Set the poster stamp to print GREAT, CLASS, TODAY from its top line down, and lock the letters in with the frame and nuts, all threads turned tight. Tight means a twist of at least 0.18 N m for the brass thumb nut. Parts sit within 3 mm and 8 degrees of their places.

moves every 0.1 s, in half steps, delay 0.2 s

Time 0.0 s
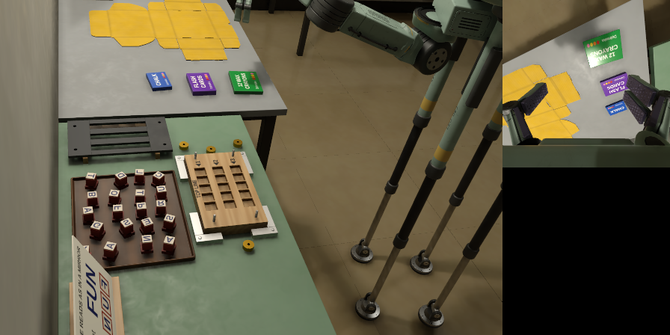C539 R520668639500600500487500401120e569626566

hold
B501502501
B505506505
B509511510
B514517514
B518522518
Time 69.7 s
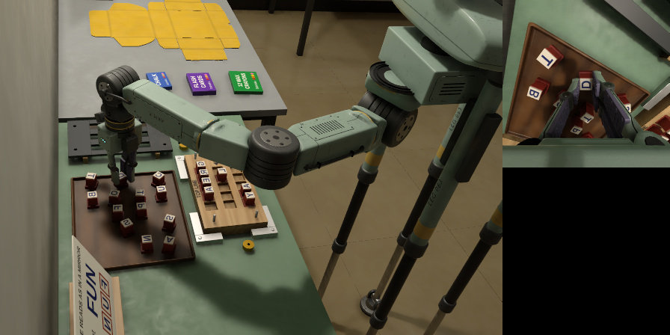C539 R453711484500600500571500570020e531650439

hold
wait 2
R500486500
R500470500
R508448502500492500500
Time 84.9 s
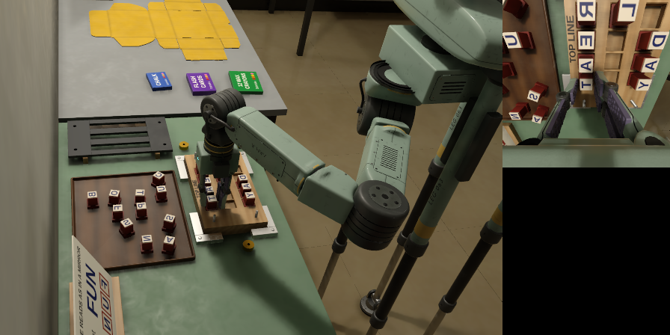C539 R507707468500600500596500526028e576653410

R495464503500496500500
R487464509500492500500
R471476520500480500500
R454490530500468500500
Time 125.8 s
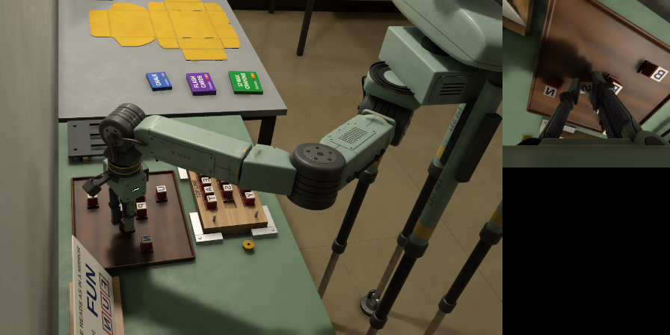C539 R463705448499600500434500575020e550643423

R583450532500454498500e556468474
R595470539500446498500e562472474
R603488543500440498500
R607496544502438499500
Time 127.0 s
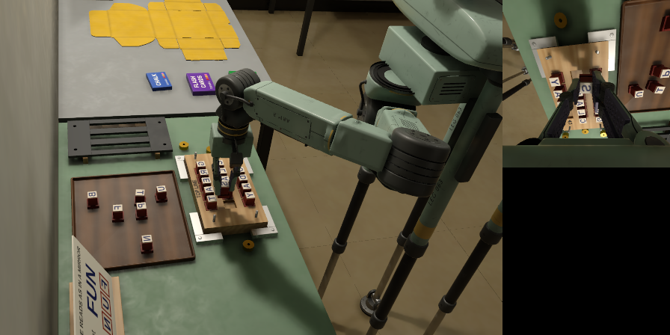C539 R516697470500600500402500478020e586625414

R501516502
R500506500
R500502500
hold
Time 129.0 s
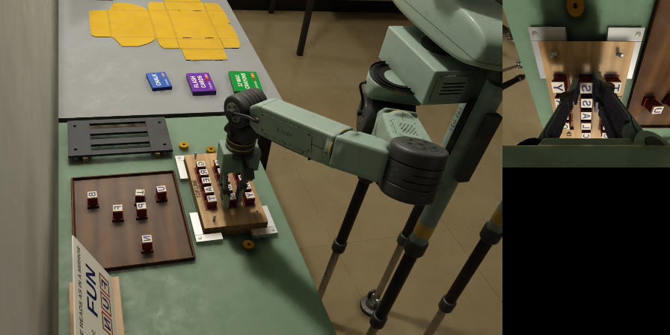C539 R518707471500600500404500473020e585628413

R500500500500500500508
hold
hold
hold
hold
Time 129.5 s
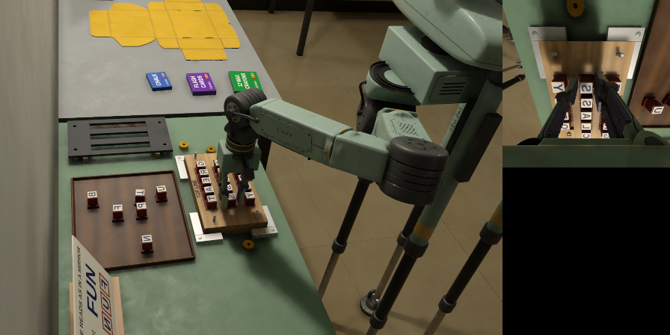C539 R518707471500600500404500473028e585628413

R500488500
R498474500
R492466498
R484464500500502498500
R463476501
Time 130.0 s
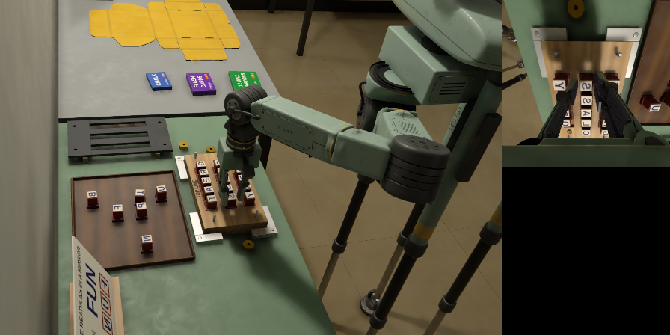C539 R518703471499600500404499473028e586626413

R440490502500504500500
R418498501500508500500
R403498501500508500500
R395500501500508500500e416520525
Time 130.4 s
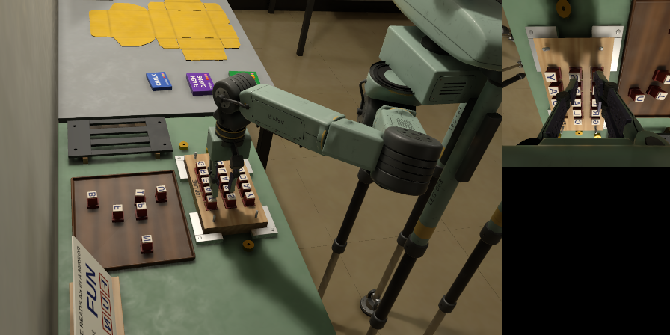C539 R508699471500600500403500476028e576626416

R392502503500508502500e419522528
R393506501500510502500e420524532
R399510500500510502500
R413518502500506502500
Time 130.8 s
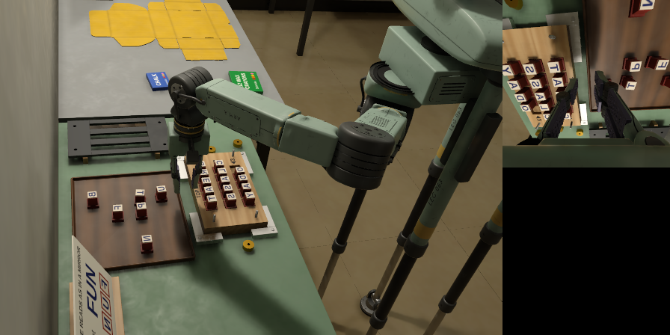C539 R485699471501600500402501482028e558630422

R430526500500504502500
R453522499499504504500
R471516499
R487506501500502502500
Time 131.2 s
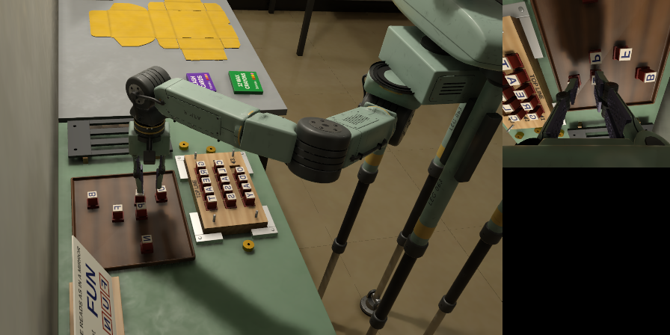C539 R467703471501600500401501487028e546635428

hold
hold
hold
hold
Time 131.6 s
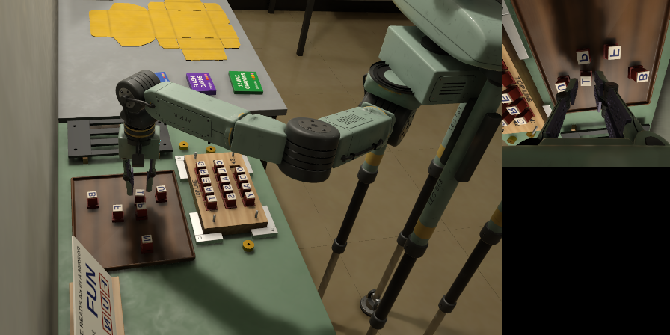C539 R466704471500600500401500488028e545636429

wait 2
R500510500
R500518500
R500524500
R500526500
R500522500
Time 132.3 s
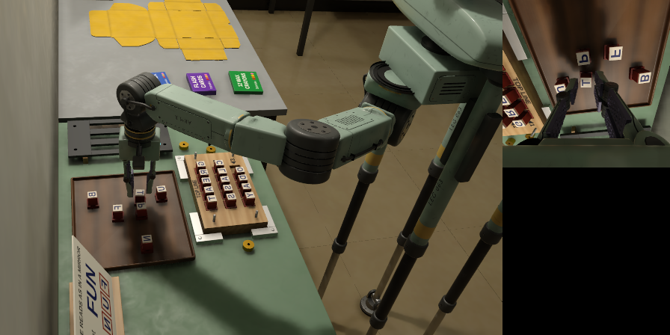C539 R466707471500600500401500488028e545637428

R500514500
hold
hold
R500500500500500500484
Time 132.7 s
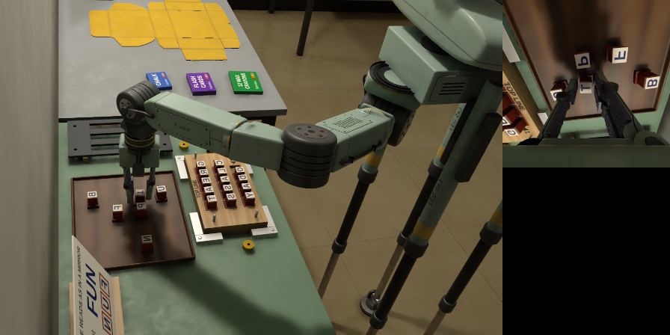C539 R466711471500600500401500488028e544639428

hold
hold
hold
hold
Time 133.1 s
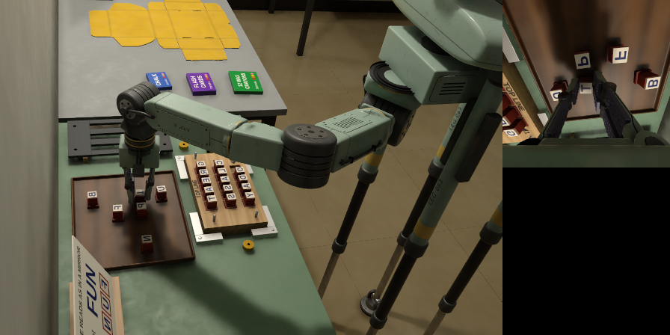C539 R466711471500600500401500488021e544639428

hold
hold
hold
hold
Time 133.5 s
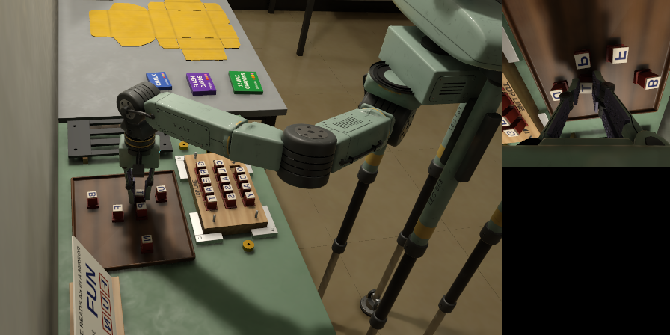C539 R466711471500600500401500488020e544639428

hold
R500488500500500500490
R502470500500502500500
R509448506500514500500
R520434513500530500500
R533440518500548500500
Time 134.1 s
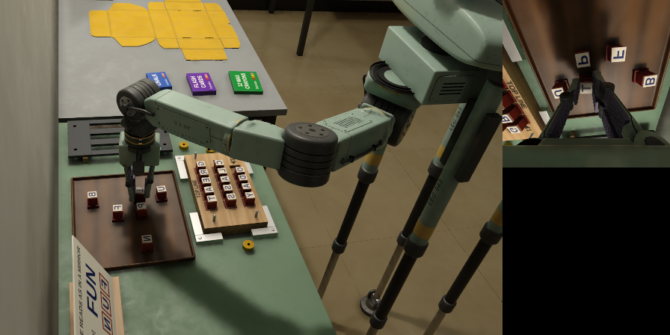C539 R466705471500600500400500493020e545636428

R543450525500566500500
R550470531500578498500
R554488533499582498500e516508485
R554498533500584498500
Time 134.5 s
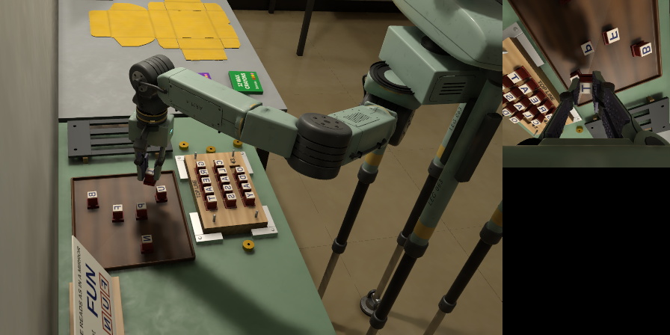C539 R475694477500600500408500538020e550631426

R556500534500588498500
R556500534500586500500
R554500533500584500500
R554502532500584498500
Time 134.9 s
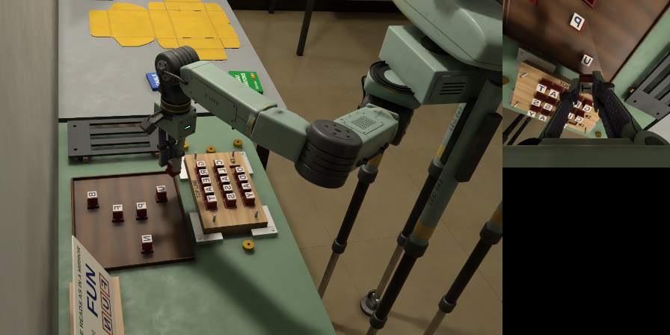C539 R485693483500600500442500582020e554634423

R554502532500586498500
R554500533500586498500
R555500536500586498500e497524497
R556500534500584500500
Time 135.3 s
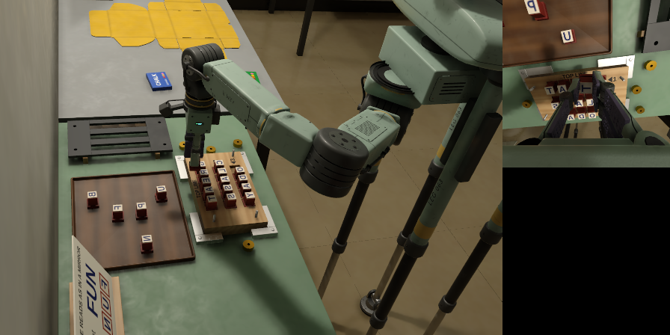C539 R499694491500600500511500599020e555637421

R554500533500586500500
R554500533500586498500
R552504531499582498500
R549512528500574498500
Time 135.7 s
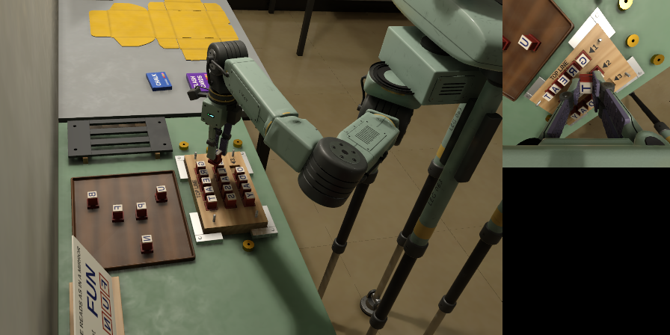C539 R511694499499600500568500573020e555641420

R541524524500562498500
R529532517500546500500
R518536512500532500500
R511528507500516498500
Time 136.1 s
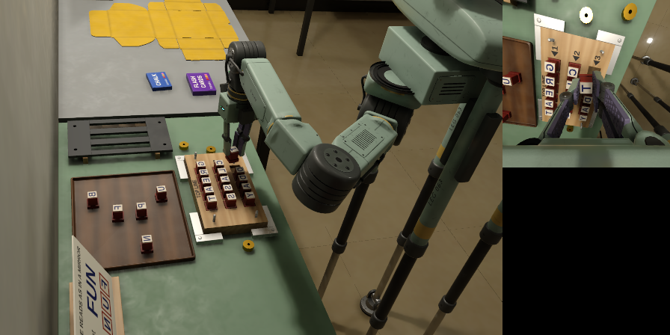C539 R519698504500600500594500534020e553646421

R503518503500506500500
hold
hold
hold
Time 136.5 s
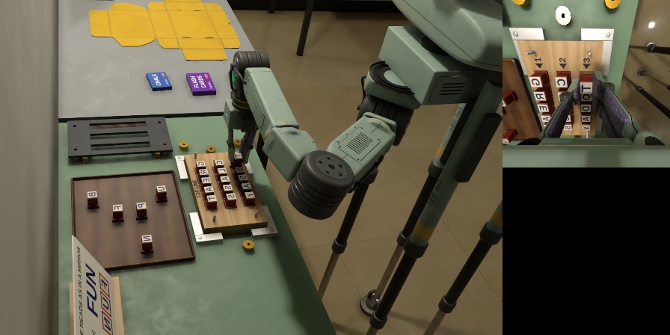C539 R521702505500600500596500526020e552648421

R500500500
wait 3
R500502500
R502506500
R502510500
R500512500
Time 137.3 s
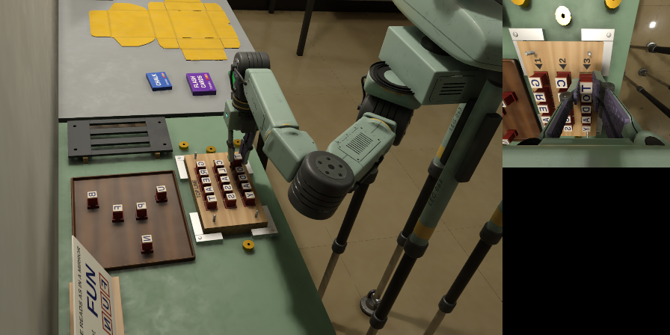C539 R521703505500600500596500527020e552649421

R500512500
R500510500e498514501
R500510500e498514501
R500508500
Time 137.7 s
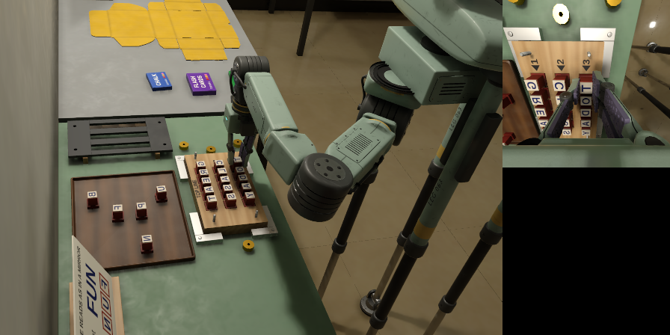C539 R521706505500600500596500527020e552651421

R500506500
hold
hold
R500500500500500500510
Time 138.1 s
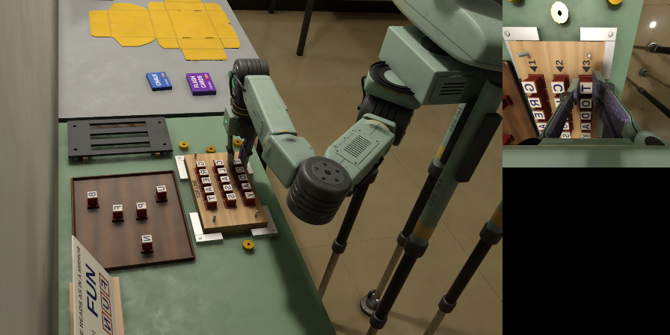C539 R521707505500600500596500527020e552652421

R500500500500500500508
hold
hold
hold
hold
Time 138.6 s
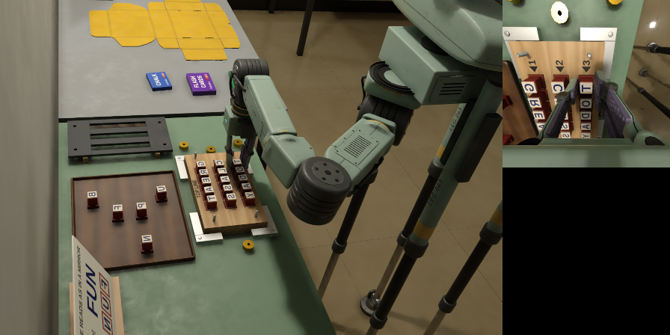C539 R521707505500600500596500527028e552652421

R500488500
R500474500500500500540
R498464501500498500540
R491464504500494500540
R471476509500484498540
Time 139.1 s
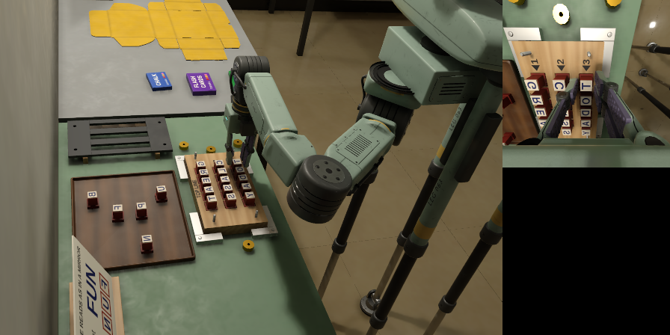C539 R521702505500600500596500527033e552649421

R449490514500470498535
R423498522500456500500
R402500530500444502500
R391500533500436502500
